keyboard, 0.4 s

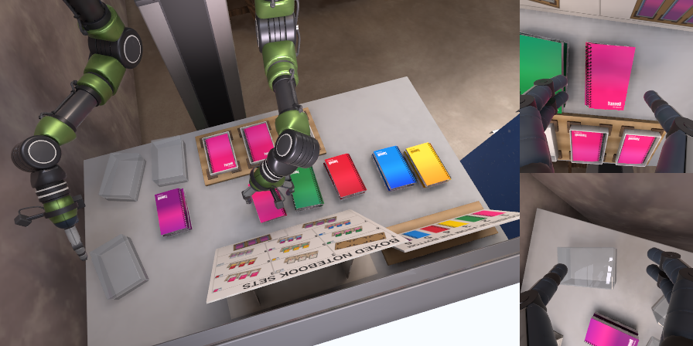R -509 721 153, -19 91 -37, -61 19 77, 102, tips 0 -60 146, 12 59 147, -12 59 146. L -22 791 283, -1 100 -1, -96 -1 -29, 98, tips 0 58 145, 12 -56 147, -12 -57 147. Base. Camera 881, -5 91 40, 100 6 0

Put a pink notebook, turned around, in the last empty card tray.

L> d1 f8 s4
